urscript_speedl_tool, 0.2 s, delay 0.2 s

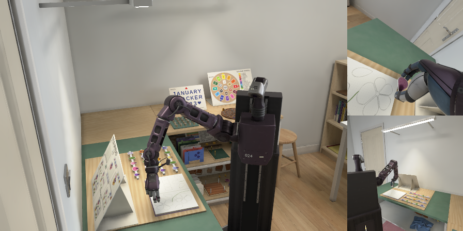R -103 929 1230, 5 100 7, 2 7 -100, 35, tips 13 14 105, 20 62 105, 5 62 105, -8 34 53, -18 34 48. Base. Camera 1819, -1 39 92, 100 3 0

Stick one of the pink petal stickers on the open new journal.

speedl(in_tool([0.061, 0.004, 0.059, 0.03, -0.06, -0.71]), a=5)
rq_move(190)
set_thumb([0.000, 0.000, 0.000])
set_index([0.000, 0.000, 0.000])
set_middle([0.000, 0.000, 0.000])
set_ring([0.000, 0.000, 0.000])
set_little([0.000, 0.000, 0.000])
set_base([0.000, 0.000, 0.00])
